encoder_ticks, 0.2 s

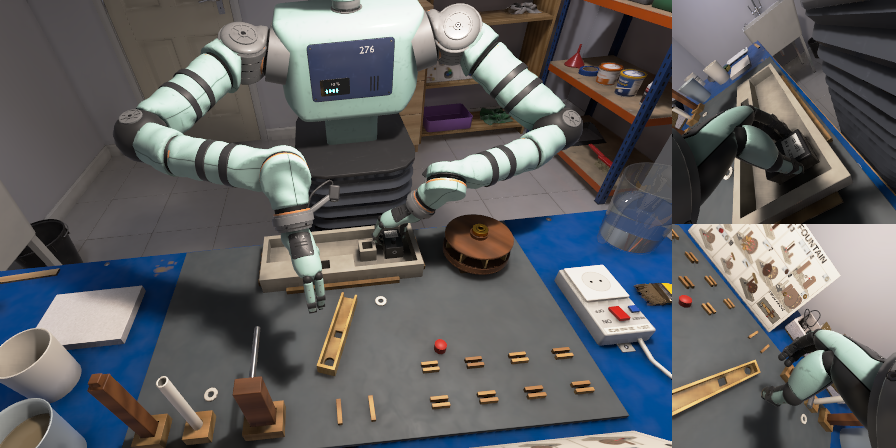R joints 72 51 -69 106 69 -83 92, 543 -116 164, 0 0 -100, 99 14 0, 43, tips 13 11 104, 17 67 105, 4 66 105. L joints 46 48 -64 117 95 -65 4, 313 59 56, -24 1 -97, -9 99 4, 36, tips 9 -15 107, 20 -63 107, 3 -64 107. Torso joints 253. Base. Camera 934 -70 650, -75 0 -66, 7 100 -7
2871,2630,1268,3252,2828,1108,3093,43,13,11,104,17,67,105,4,66,105,2575,2599,1325,3375,3124,1303,2092,36,9,-15,107,20,-63,107,3,-64,107,253,0,0,2048

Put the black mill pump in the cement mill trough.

2871,2630,1268,3251,2828,1109,3091,43,13,12,104,18,67,105,4,67,105,2574,2594,1322,3368,3122,1303,2089,21,11,-43,101,19,-50,105,3,-51,103,253,0,0,2048
